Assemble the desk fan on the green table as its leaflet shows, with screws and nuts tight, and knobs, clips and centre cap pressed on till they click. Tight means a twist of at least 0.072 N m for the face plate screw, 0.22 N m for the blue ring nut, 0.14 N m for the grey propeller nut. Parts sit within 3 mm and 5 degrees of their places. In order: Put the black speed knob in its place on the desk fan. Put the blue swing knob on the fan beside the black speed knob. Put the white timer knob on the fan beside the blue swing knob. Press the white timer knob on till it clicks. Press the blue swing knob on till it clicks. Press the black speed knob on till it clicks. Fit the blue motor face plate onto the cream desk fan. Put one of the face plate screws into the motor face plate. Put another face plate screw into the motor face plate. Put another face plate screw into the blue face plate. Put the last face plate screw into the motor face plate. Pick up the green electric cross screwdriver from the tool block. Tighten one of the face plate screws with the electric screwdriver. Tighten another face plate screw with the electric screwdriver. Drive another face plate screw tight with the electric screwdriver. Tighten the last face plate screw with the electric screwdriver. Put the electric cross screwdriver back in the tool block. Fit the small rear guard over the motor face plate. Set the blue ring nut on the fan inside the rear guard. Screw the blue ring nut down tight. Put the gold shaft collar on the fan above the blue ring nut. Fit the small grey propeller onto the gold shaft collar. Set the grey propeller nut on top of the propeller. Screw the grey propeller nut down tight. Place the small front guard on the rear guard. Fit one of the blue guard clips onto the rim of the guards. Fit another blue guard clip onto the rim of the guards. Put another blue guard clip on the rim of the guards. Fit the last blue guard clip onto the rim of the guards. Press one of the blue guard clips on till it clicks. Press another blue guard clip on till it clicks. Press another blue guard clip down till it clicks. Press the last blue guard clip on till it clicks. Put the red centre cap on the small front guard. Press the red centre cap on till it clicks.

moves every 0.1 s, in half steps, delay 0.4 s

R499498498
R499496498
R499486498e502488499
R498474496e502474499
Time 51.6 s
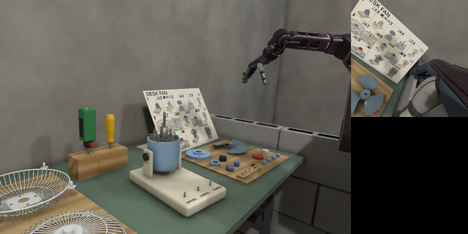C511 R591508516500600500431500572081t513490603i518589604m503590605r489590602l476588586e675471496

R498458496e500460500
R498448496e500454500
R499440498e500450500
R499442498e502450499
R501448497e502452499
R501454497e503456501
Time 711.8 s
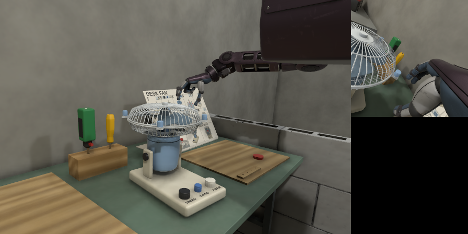C511 R522525470474596491404475514050t513511605i520574606m505573605r491534555l482533550e614481438

R589526525498542490500
R589536525498542490500
R589550525495544489500
R589564525495544489500
R587576526497542488500
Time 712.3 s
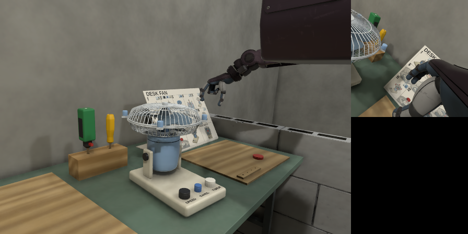C511 R544527477480598498413483547056t513505605i520574606m505574605r491534556l482533551e629475432

R587584526498542490500
R587586526498542490500
R587586526498542490500
R585586527499542487500
R584586525499540487500e489534494
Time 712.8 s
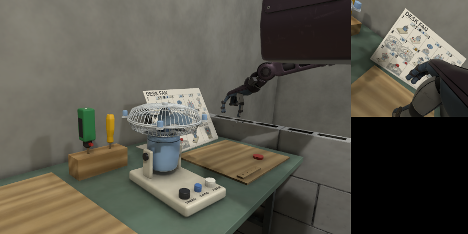C511 R566542484488599500434492574056t513505605i520574606m505574605r491534556l482533551e636476428

R577582524498538490500
R568572521499534492500
R550560516499526494500
R529548507500516496500
R512538503
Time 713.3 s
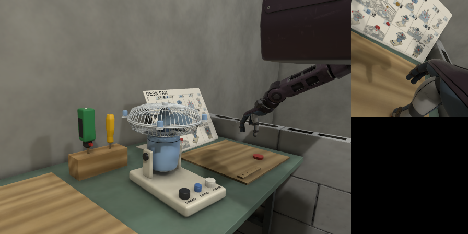C511 R587562490496600501461498592056t513505605i520574606m505574605r491534556l482533551e634483426

hold
hold
hold
hold
R499510494
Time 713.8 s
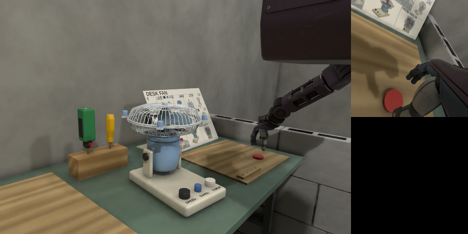C511 R596575493500600500476500597056t513505605i520574606m505574605r491534556l482533551e630490425

R502522488
R502536488
R501538493
R500532496
R498524496
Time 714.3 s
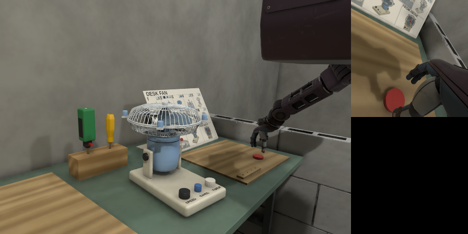C511 R596577492500600500476500597056t513505605i520574606m505574605r491534556l482533551e630492425

R499512498
hold
hold
hold
Rt500511500i500490500m500488500
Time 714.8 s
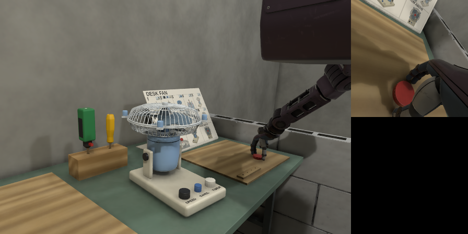C511 R596584491500600500476500597056t513505605i520574606m505574605r491534556l482533551e626496424

hold
Rt500510500i500490500m500489500
Rt500499500i500494500m500498500
Rt500507499i500496499m500496499r500500499l501500499
Rt501517496i499493498m500493497r500500497l501500498
Rt502526494i499491498m500489497
Ri499490498m500489497l501500498
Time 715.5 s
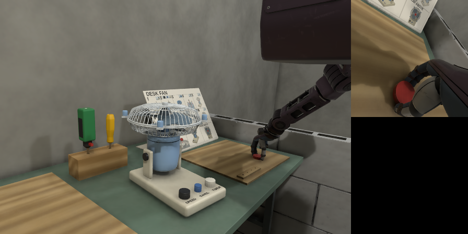C511 R596584492500600500476500597039t513512605i520564606m505564606r491534556l482533551e626496424

R498486496t501523494i499487497m500486496r500500498l501500498
R498466496r500500498
R488440492500496500500m499486496r500500498l500500498
R471418482500490500500
R453404470500482500500t502524494i499488498m499487496r500500498l500500498
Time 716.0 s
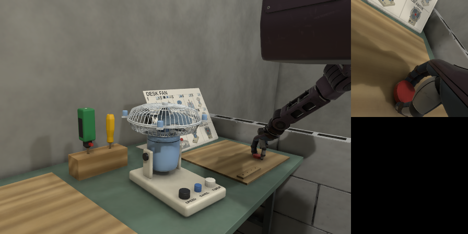C511 R596584492500600500476500597036t513515604i520563605m506563605r491534553l483533548e626496424

R440402460500476500500
R432404457498472501500
R429406456498470501500t502523494r500501498l500501498
R429406456498470501500e513452510
R431408455500472500500t502522495i499489498m500488497r500501498
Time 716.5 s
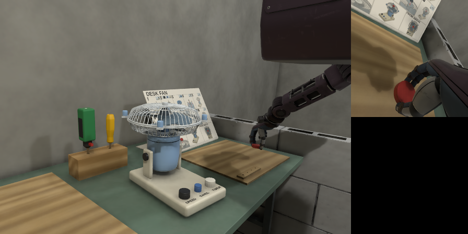C511 R591568488500600501469499595035t513515604i520562605m505563605r492534550l482533546e636485424

R431408455500472500500t502521496l500501499
R429406456498472501500r500501499
R429406456497470499500t502520496i498490498m499489497
R430406458497470499500t502519496i499491498m499490497l500501500
R427408455500470500500t501518496i499492498r500501499
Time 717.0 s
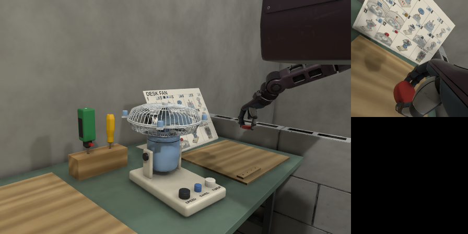C511 R575546479500600501448499586036t513514604i520562605m505563605r492535548l482534543e639475425

R424412454500470500500
R418422450500468500500t501521495i499490498m500489496
R410432447498464501500t501524494i499489498m500488496
R403450441498462501500i499488498
R398466439500458500500e431514536
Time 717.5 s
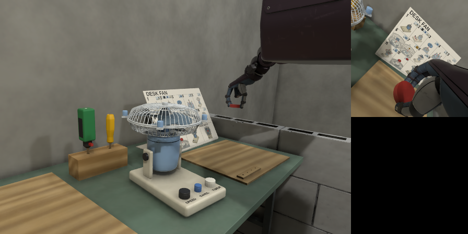C511 R559524469500600501430500571036t513514604i520562605m505562605r492536547l482535543e636471429

R397484437500458500500e423514535
R396496435500458500500
R396506435498458501500t501522495i499489498
R396512435500458500500t501521496i499490498m500489497
R397514437500458500500t501520496
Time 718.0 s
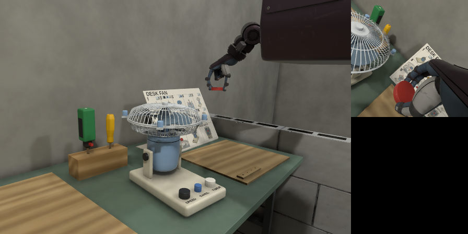C511 R537512456500600500412500547035t513514604i520562606m505562605r492536547l482535543e622474437

R402512439500460500500t501519496i499491498m500490497
R410512442500464500500t501518496i499492498
R422510449501468502500t501517497m499491497
R442514461501476502500t501518497m499490497
R464520476501486502500t501522495i498490498m499489496
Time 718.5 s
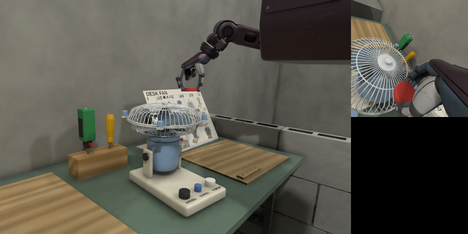C511 R513514442501600500401501514036t513514604i520562606m506562605r492536547l482535543e599479441

R485522489t502524494i498489498m500488496
Rt502525494
Rm500488496
hold
hold
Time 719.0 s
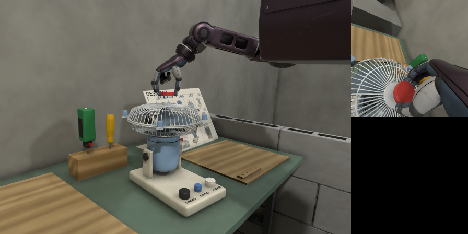C511 R498517433501600500400501494036t513514604i520562605m505562605r492536547l482535543e587483441

R498500496501500502500t501523495
R499500494502500504500
R499500494503500507500
R499500494504500509500t501522495i500490498m499489496
R500502496
R500506496t501521495
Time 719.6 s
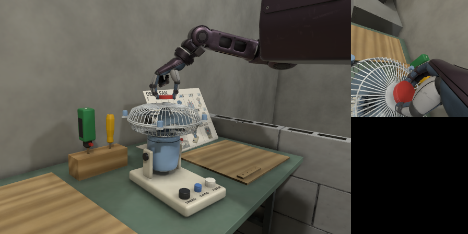C511 R498519433500600501400500494036t513514604i519562605m506562605r492536547l482535543e587483441

R498510496
R499512498
R499512498
R499510498
R498508496
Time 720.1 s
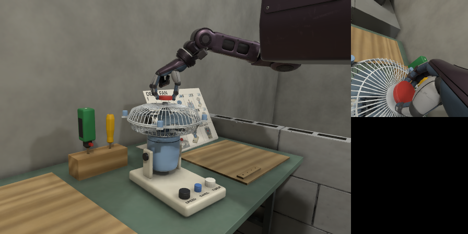C511 R498519432495600502400495494036t513514604i520562605m505562605r492536547l482535543e589485440

R498508496
hold
hold
hold
Rt500511498i499495499m500494498
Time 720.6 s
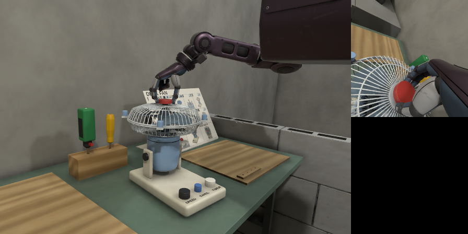C511 R498522432495600502400495494036t513514604i520562605m505562605r492536547l482535543e589486440

Rt500499500i500499500m500499500
Rt500498500i500502500m500502500
Rt500496500i500504500m500504500
Rt500492500i500511500m500510500r500500501l500500501
Rt500492500i500510500m500509500r500497503l501498504
Rt500496500i500506500m500506500r500498505l500499503
Rr500499503l501498504
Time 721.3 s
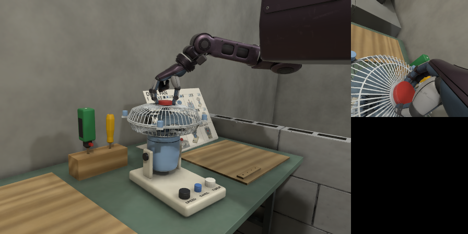C511 R498523432495600502400495494040t513511604i520563605m505564605r492536547l482535543e589486439

Rt500502500r500500502l500500503
Rr500501503
Rl500500501
Rr500500503l500500501
R501492497
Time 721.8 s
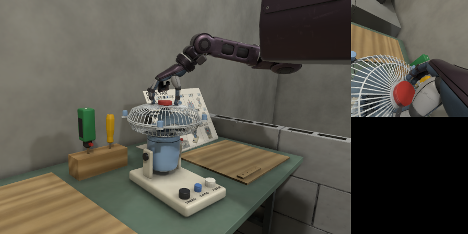C511 R498523432495600502400495494056t513505604i520573606m505573605r492534551l482533547e589486439

R501482497l500500501
R499474498r500499501l501499501
R498474496
R498480496
hold
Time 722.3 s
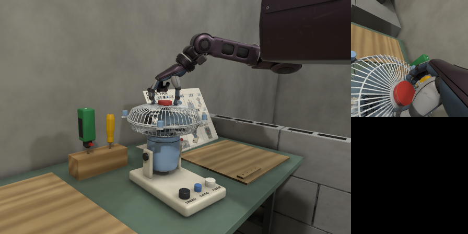C511 R498522432495600502400495494054t513506604i520573606m505573605r492534555l482534549e589486440

R499496498
hold
hold
Rt504502501i500503500m500501500
Rt524514500i501516497m500510501r500500504l500500501
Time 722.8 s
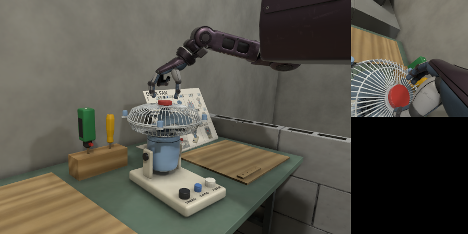C511 R498518432495600502400495494054t513506604i520573606m505573605r492533555l483533550e589484440

Rt543535489i501529491m500524501r498508529l499500512
Rt543554474i502537482m499541492r494543545l493517533
Rt519563462i501529482m499541484r493579528l484553532
Rt493552465i501516488m499531481r494580499l483565512
Rt485531479i500508493r499551481l486552491
Rt490511493i499501500m499505495l495523488
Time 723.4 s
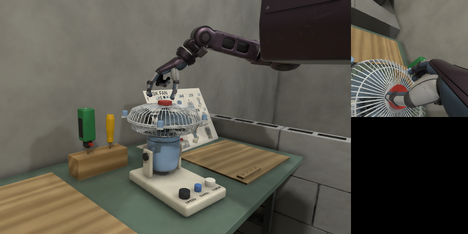C511 R498518432495600502400495494051t554535597i521600598m505597606r490540584l482533564e589484440

Rt497496504i494482514m499484511r501497502
Rt495482511i491454523m499443517r502463517l502487508
Rt485470511i494433518m501417491r504425504l511450508
Rt475462502i498441506m502431466r505424472l516437486
Rt476468495m504464459r505451458l513451468
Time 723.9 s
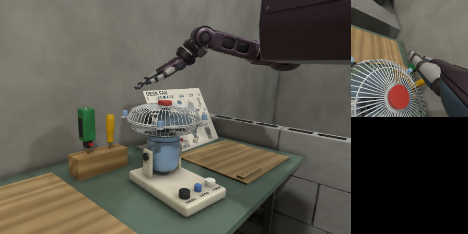C511 R498518432495600502400495494022t550585564i521614589m504624591r485619584l464599575e589484440

Rt484480494i500486497l509479469
Rt491491497i500495499r501498489l504496486
Rt496498497i500499500m500499497r500499495l501499495
R499498498500500504500t498499499i500498499m500500499r500500496l500500496
R502496499496502510500t499499499l500501497e520500500
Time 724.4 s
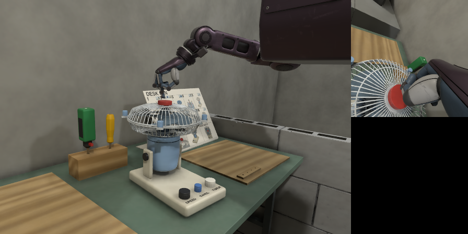C511 R498518432495600502400495494000t523541571i514543605m505537565r491534561l480533557e589484440

R504496500493506518500
R507498501488508527500t499499499i500499500
R507498501487508530500i500498500
R507500501488508529500i500499500
R504500500490506524500
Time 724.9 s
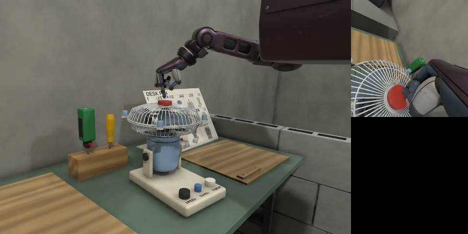C511 R498517432489599500401489495000t518538568i514540604m505537563r492534555l481533550e592484440

R502506499492504517500i500501500
R501506497495502509500
hold
hold
hold
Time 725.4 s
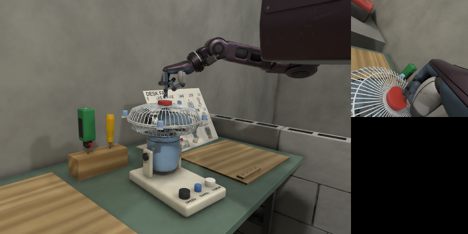C511 R499517433469595492405469503000t518537567i515540604m505537563r492534555l481533550e601489437

R497504499
R497514497i500501501
R497522497
R497520497
R498518496i500501500
R498522496500500500500i499500500
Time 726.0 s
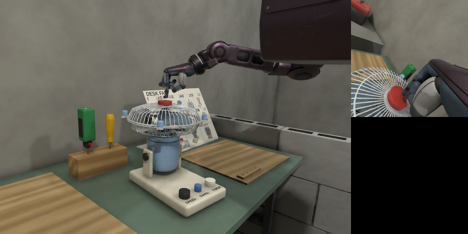C511 R499519433467594492405468503000t518537567i515538604m505537563r492534555l481533550e601491437

R499526498
R499530498
R499532498i499502501
R497534499i499503501
R497536499
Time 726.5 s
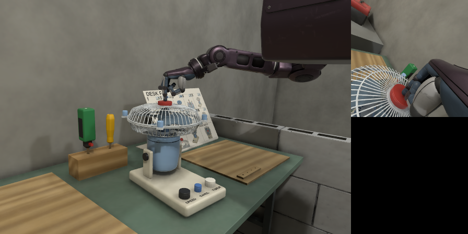C511 R498521433465594492406466503000t518537567i515538604m505537563r492534555l481533550e601492436

R496536500i499503501
hold
hold
R494498501
R495488498
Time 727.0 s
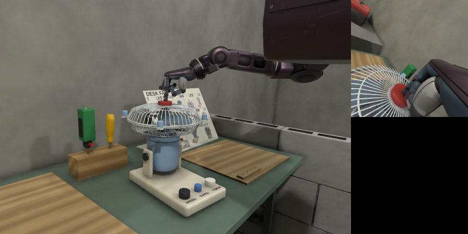C511 R499521433464593492407465503000t518537567i514540604m505537563r492534555l481533550e602492436

R493454499
R503422492i500499500
R531414471
R559436449
R574468434i500499500
R579488430
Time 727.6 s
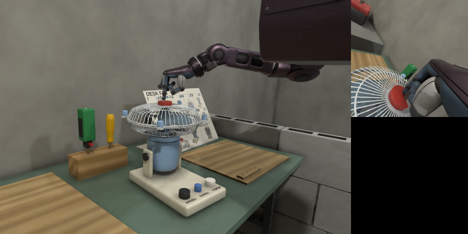C511 R498516433467594492406467503000t518537567i514542605m505537563r492534555l481533550e601489438

R570500435
R559502444
R545502457
R532500469
R516500482
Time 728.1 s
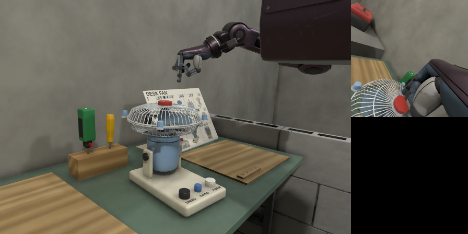C511 R512505421467594492406467503000t518537567i514540605m505537563r492534555l481533550e615485436

hold
hold
hold
hold
hold
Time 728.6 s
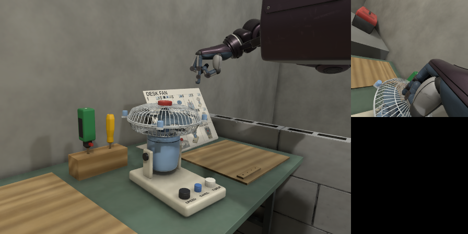C511 R521505413467594492406467503000t518537567i515540604m505537563r492534555l481533550e621485433

Rt500500507i499508502m500500503r500500501
Rt498493524i498522504m499504519r500498511l500498504
Rt496473536i500538502m498524537r499509533l500500522
Rt496458529i503539499m498544537r498539545l497521539
Rt497459514m499544524r498555535l494550532
Ri504518496m500533507r499542516l495553514
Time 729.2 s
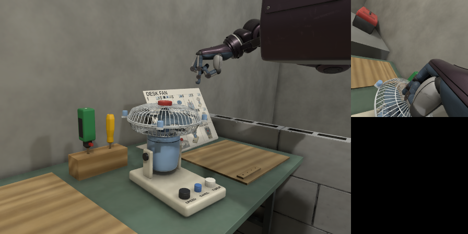C511 R521505413467594492406467503000t517537575i514546606m505536568r492533558l481532551e621484433

Rt499489498i502511497m500516500r500525500l499534499
Rt500496499r500510498l501513496
Rl500505498
Rl500504498
hold
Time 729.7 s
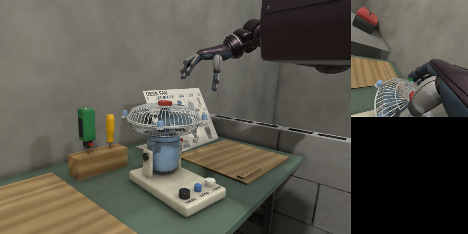C511 R521505413467594492406467503081t513491604i517584606m503587606r490584604l476582589e621484433

hold
hold
hold
hold
hold
hold
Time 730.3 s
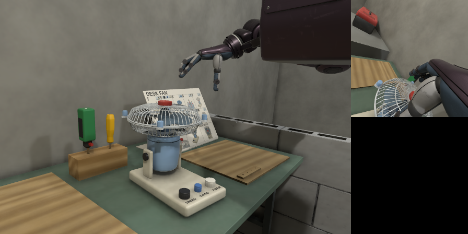C511 R521505413467594492406467503081t513489603i518587605m503589605r490590602l477588586e621484433

hold
hold
hold
hold
hold
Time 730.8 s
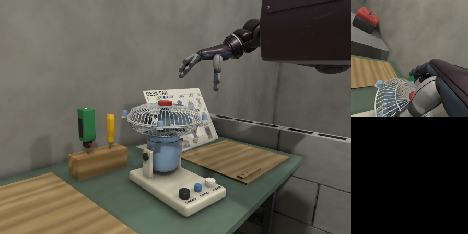C511 R521506413467594492406467503081t513489603i518587605m503589605r490590602l477588585e621484433

done
